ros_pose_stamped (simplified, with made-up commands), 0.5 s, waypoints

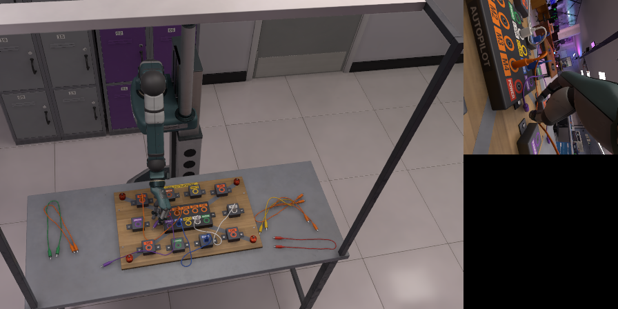R 126 553 56, 41 34 -85, -40 90 17, 13, tips 15 27 124, 15 66 125, 7 44 74. Base. Camera 264 1654 1846, -23 -60 -77, -97 24 10
pose: {position: {x: 0.1257, y: 0.5531, z: 0.0564}, orientation: {x: -0.179, y: 0.944, z: 0.136, w: 0.242}}
gripper: {position: 0.0128}
thumb: {thumb_x: 0.0149, thumb_y: 0.0272, thumb_z: 0.1244}
index: {index_x: 0.0152, index_y: 0.0660, index_z: 0.1254}
middle: {middle_x: 0.0065, middle_y: 0.0439, middle_z: 0.0738}
base: {forward: 0.0000, left: 0.0000, turn_left: 0.000}

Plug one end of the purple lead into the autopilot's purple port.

pose: {position: {x: 0.1257, y: 0.5537, z: 0.0379}, orientation: {x: -0.179, y: 0.944, z: 0.136, w: 0.242}}
thumb: {thumb_x: 0.0149, thumb_y: 0.0282, thumb_z: 0.1244}
index: {index_x: 0.0152, index_y: 0.0650, index_z: 0.1254}
middle: {middle_x: 0.0065, middle_y: 0.0438, middle_z: 0.0738}
